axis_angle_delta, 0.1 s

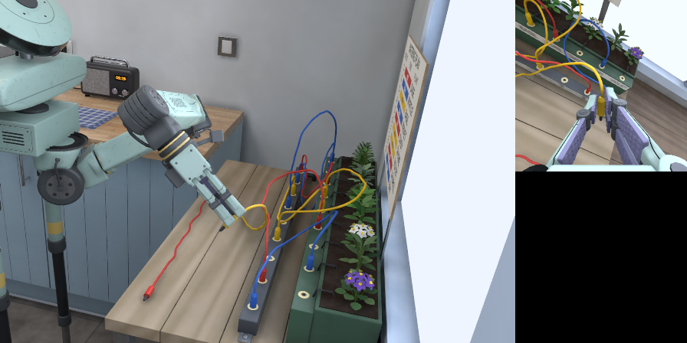R 713 -253 192, 71 -2 -71, 32 -89 34, 12. Base. Camera 849 -1045 628, -11 91 -40, 98 16 10

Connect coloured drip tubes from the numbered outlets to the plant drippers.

position: 3.8 -2.1 2.6; rotation: 0.40 -0.67 -0.62 18.5; gripper: 0.0
base: 0.0 0.0 0.0
